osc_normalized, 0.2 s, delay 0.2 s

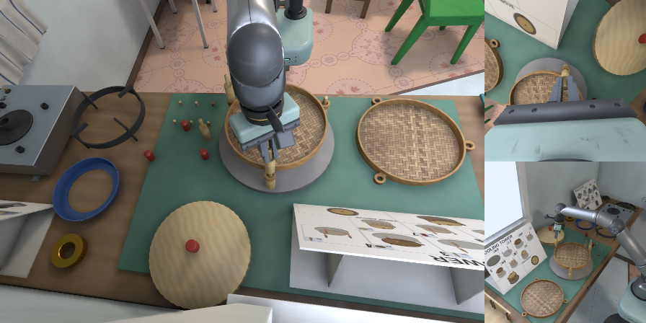R 700 99 202, 11 7 -99, 52 -86 0, 9. Camera 954 124 668, -45 -15 -88, -11 99 -11

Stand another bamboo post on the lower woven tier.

[0.000, 0.000, -0.059, 0.000, 0.000, 0.000, 1.00]
